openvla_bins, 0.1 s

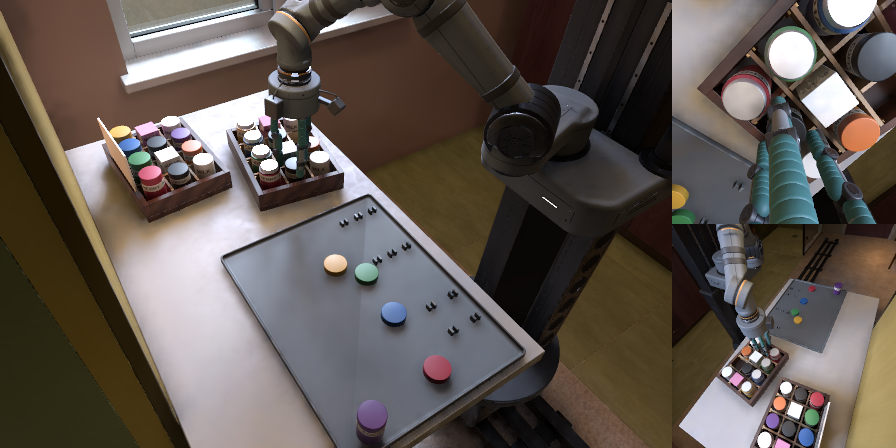R -89 -134 1111, -5 72 69, -41 -65 64, 49. Camera 779, 2 -70 -72

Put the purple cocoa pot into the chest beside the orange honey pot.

128 121 120 128 128 128 98
